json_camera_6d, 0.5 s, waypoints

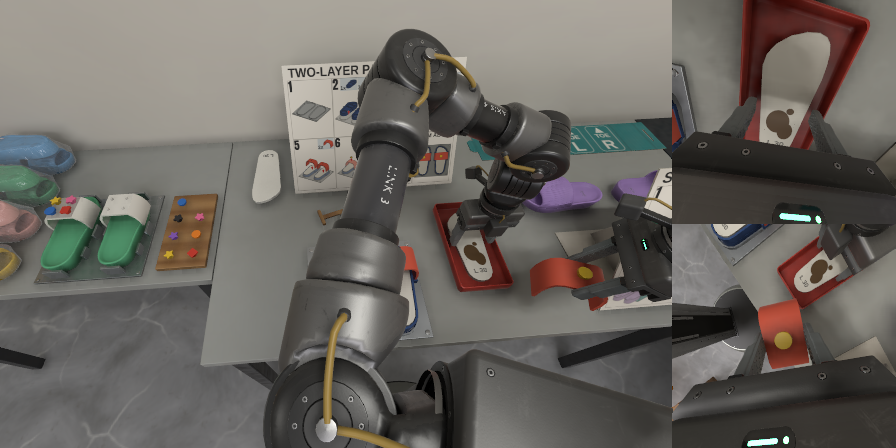R 398 85 506, -33 44 83, 28 -80 53, 51. L 311 33 710, 0 56 83, 100 -7 5, 74. Base. Camera 640, 0 -56 -83
{"right": {"position": [0.398, 0.085, 0.506], "rotation": [-0.903, -0.407, -0.138, 0.278, -0.799, 0.533], "gripper": 0.051}, "left": {"position": [0.311, 0.033, 0.710], "rotation": [-0.087, -0.823, 0.561, 0.996, -0.073, 0.048], "gripper": 0.074}, "base": [0.000, 0.000, 0.000]}

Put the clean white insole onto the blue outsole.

{"right": {"position": [0.398, 0.085, 0.505], "rotation": [-0.903, -0.407, -0.138, 0.278, -0.799, 0.533], "gripper": 0.041}, "left": {"position": [0.267, -0.024, 0.638], "rotation": [-0.361, -0.773, 0.522, 0.932, -0.302, 0.199], "gripper": 0.082}, "base": [0.000, 0.000, 0.000]}
